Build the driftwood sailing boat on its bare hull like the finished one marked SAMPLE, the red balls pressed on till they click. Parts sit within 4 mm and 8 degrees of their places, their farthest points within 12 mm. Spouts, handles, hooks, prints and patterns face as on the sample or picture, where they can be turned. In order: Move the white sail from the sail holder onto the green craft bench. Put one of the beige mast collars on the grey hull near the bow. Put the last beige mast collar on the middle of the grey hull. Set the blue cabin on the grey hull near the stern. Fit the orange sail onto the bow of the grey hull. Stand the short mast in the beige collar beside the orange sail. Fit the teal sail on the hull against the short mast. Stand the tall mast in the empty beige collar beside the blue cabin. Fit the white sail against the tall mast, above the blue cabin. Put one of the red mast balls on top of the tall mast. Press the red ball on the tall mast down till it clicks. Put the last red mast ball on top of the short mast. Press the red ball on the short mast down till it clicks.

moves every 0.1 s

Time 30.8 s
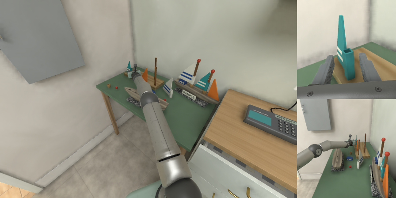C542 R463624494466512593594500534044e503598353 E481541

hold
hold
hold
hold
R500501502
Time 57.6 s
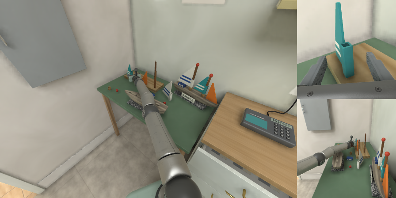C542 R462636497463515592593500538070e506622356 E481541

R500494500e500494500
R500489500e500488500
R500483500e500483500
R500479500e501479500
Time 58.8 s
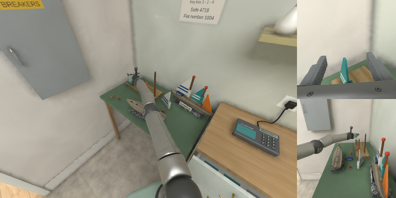C542 R462635497463515592593500538070e506621356 E481541

R500481500e500480500
R500479500e500479500
R500477500e500478500
R500480500e500481500
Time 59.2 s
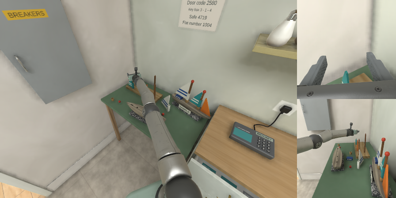C542 R462634497463515592593500538070e506621356 E481541

R500483500e500483500
R500483500e500483500
R500482500e500482500
R500484500e500484500
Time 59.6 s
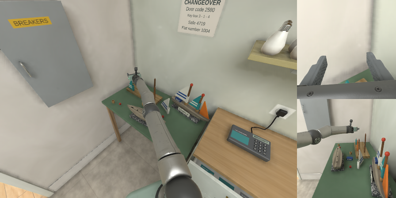C542 R462634497463515592593500538070e506621356 E481541

R500488500e499488500
R500494500e498493499
Re499498498
hold
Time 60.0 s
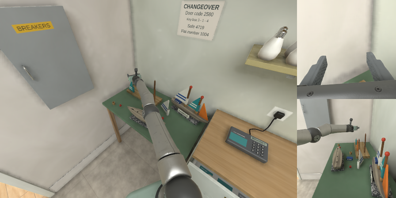C541 R462637497463515592593500538070e506622356 E481541

hold
R500498500
hold
R497501499500499500500
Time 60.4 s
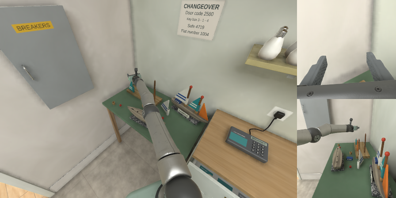C542 R462636497463515592593500538070e506622356 E481541

R488508495498498499500
R472520488496495498500
R456532479495492497500
R445543471493490496500e485493495
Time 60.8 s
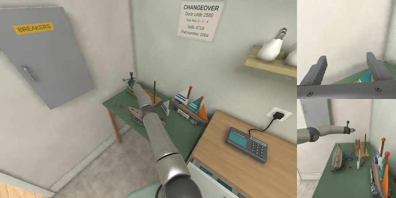C542 R447649490455523586589500546070e502623355 E481541

R441550463491489496500e483489494
R443555456490489495500e480487494
R450551454491490494500e480486493
R460550453492491494500
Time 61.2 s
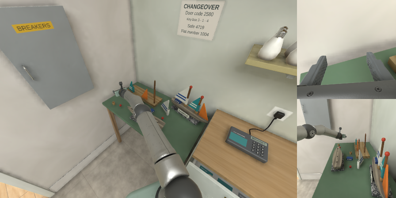C541 R423671471445538574580500560070e494617352 E481541

R470545457493493495500
R480535465495495495500
R488525474496497496500
R494514484497498498500
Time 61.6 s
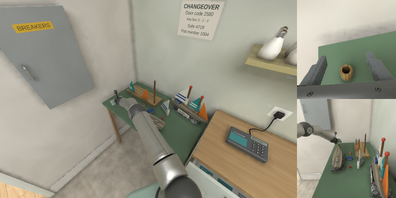C542 R415685457443546567576500565070e488614350 E481541

R499505494
hold
hold
hold
R500503501500500500478
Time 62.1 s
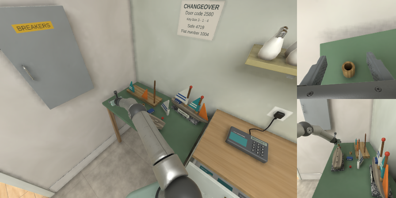C542 R415686457442547567576500565070e488613349 E481541

R498508501
R496514503
R495517506
R498518506
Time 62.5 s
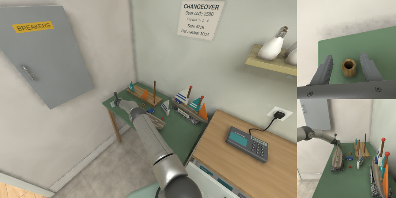C542 R413691458442547567576500565048e489623350 E481541

R499515504
R498510501
R499507500
R500504500
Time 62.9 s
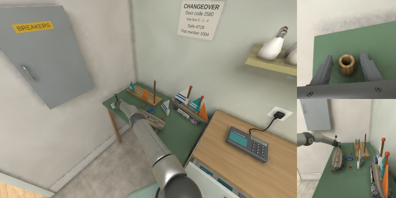C542 R413696459442547567576500565048e487631348 E481541

hold
hold
hold
R500499500500500500460
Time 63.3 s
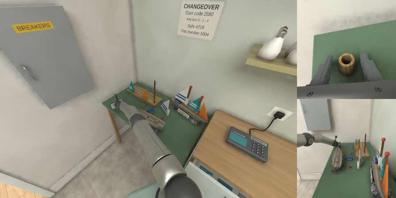C542 R413697459442547567576500565047e487632348 E481541

R500499500500500500460
R500500500500500500466
hold
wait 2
R501494500
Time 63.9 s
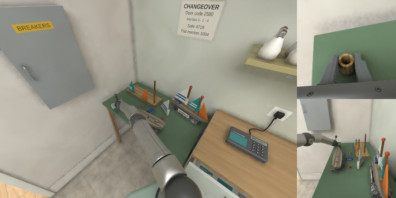C542 R413697459442547567576500565026e487632348 E481541

R501486500
R502473498
R503462496
R504455493500499500500
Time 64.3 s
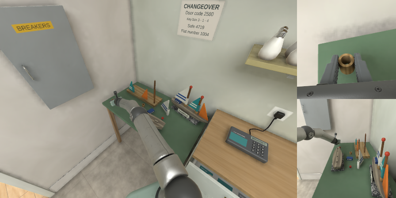C542 R414685458442547567576500565026e489617350 E481541

R506454490500498499500
R513459487500498499500
R522465482500498500500
R532474477
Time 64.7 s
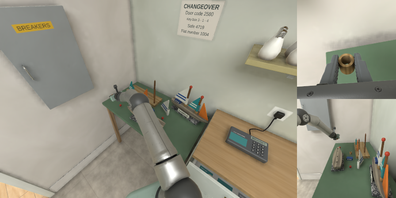C542 R420667453441547566574500567026e491591347 E481541

R540482474499499500500
R544489473499498500500
R545493472
R545497472500499500500
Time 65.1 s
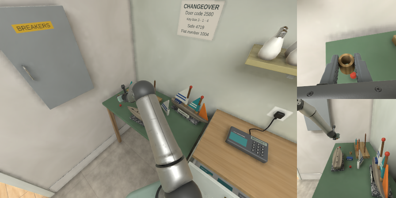C542 R439661440440547564573500568026e498571341 E481541

R546499472
R546501472500498500500
R546502472
R543505473
